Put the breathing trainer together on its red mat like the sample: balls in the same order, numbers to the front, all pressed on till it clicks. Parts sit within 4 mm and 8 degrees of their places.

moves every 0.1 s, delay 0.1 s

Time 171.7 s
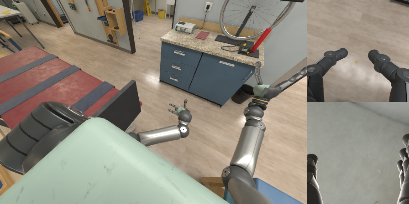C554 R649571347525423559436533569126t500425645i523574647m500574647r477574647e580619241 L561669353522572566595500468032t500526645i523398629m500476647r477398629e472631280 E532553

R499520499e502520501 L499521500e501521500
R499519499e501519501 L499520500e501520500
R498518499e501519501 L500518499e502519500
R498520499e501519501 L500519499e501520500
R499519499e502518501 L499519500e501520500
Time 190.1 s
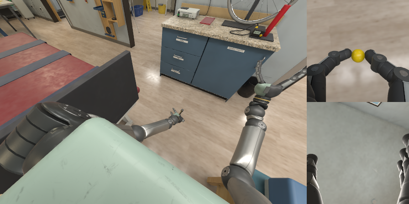C554 R649569347525423559436533569126t500425645i523574647m500574647r477574647e580618241 L569717364547572551570505429019t500520645i523401633m500483646r477406637e478626288 E532553

R499480499e501480501 L499480500e502480502
R499477499e501478502 L499476500e500479501
R499473500e501477502 L499473500e498480499
R499474499e502478502 L499475500e499480500
R499477499e502479501 L499478500e502479501
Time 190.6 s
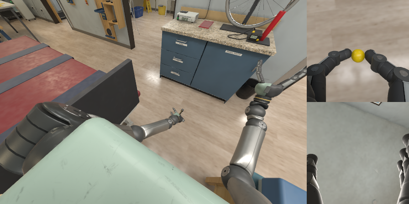C554 R649567348525423559436533569126t500425645i523574647m500574647r477574647e580618242 L569716364547572552570505429019t500520645i523401633m500483646r477406637e477627288 E532553

R499478499e501479501 L499479499e502479501
R499478499e501478501 L500478499e501479501
R499480499e502479501 L499480500e503479502
R499479499e502479501 L499479500e502479501
R499479499e501479501 L500479499e502479501
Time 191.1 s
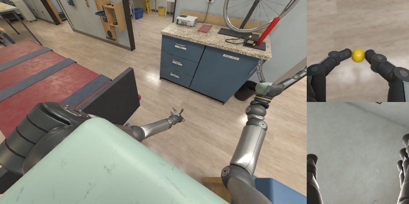C554 R649567347525423559436533569126t500425645i523574647m500574647r477574647e580618241 L568716364547572552570505429019t500520645i523401633m500483646r477406637e477627288 E532553

R499480499e501479501 L499480499e503479502
R499479499e501479501 L499479500e502479502
R499479499e502479501 L500479500e502479502
R499479499e502479501 L499480499e503479501
R499478499e501478502 L499478499e502479501
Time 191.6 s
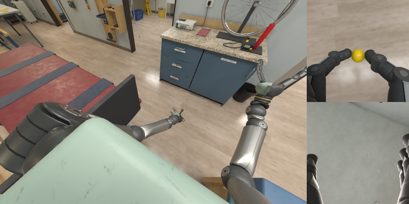C554 R649567347525423559436533569126t500425645i523574647m500574647r477574647e580618241 L569716364547572552570505429019t500520645i523401633m500483646r477406637e477626288 E532553

R498479499e501478502 L499479499e502479502
R498478499e502478501 L499478500e502479502
R499479500e502478501 L499479500e503478502
R499478499e502477501 L500479499e503478502
R499479499e502478501 L500479499e503478501
